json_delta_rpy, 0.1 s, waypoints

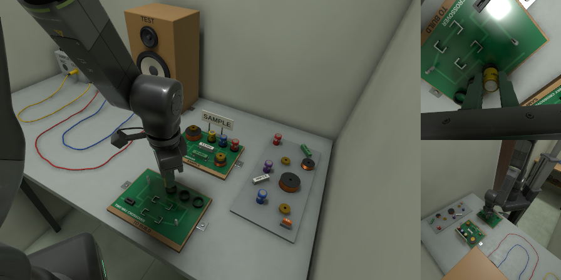R 354 182 861, 0 0 -100, 13 99 0, 20. Base. Camera 243 -175 1310, 40 64 -66, 87 -50 5

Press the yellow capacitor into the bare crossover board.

{"arm": {"position": {"x": 1.2, "y": -0.7, "z": -0.3}, "grip": 0.00}, "base": {"forward": -0.1, "left": 0.2, "turn_left": 0.0}}
